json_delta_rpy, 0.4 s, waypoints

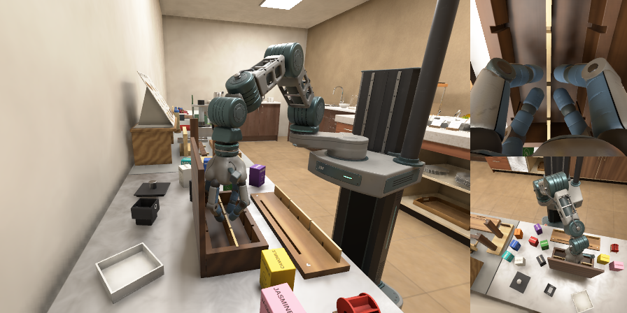R 614 38 64, 1 0 -100, 47 -88 0, 26, tips 0 -23 158, 23 0 158, 0 23 157, -22 0 158. Camera 870 507 376, -49 -82 -28, -86 51 2

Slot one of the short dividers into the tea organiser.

{"arm": {"position": {"x": -37.9, "y": 49.1, "z": 33.9}, "grip": 0.18, "thumb": {"thumb_x": 0.0, "thumb_y": -1.0, "thumb_z": 0.0}, "index": {"index_x": 1.0, "index_y": 0.0, "index_z": 0.0}, "middle": {"middle_x": 0.0, "middle_y": 0.6, "middle_z": 0.0}, "ring": {"ring_x": -1.0, "ring_y": 0.0, "ring_z": 0.0}}}
